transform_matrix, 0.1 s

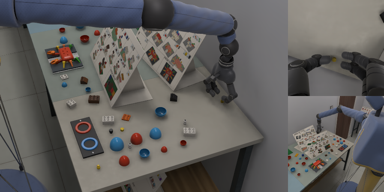R 849 -705 839, -1 1 -100, 12 99 1, 27, tips 0 -25 159, 15 24 160, -15 24 160. Base. Camera -354 -1361 1999, 55 51 -66, 68 -73 1
matrix: -0.993 0.115 -0.013 0.849 0.115 0.993 0.007 -0.705 0.014 0.005 -1.000 0.839; gripper: 0.027; thumb: 0.000 -0.025 0.159; index: 0.015 0.024 0.160; middle: -0.015 0.024 0.160
base: 0.000 0.000 0.000

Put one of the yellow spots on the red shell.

matrix: -0.993 0.115 -0.004 0.853 0.115 0.993 0.000 -0.703 0.004 0.000 -1.000 0.831; index: 0.015 0.024 0.161; middle: -0.015 0.024 0.161
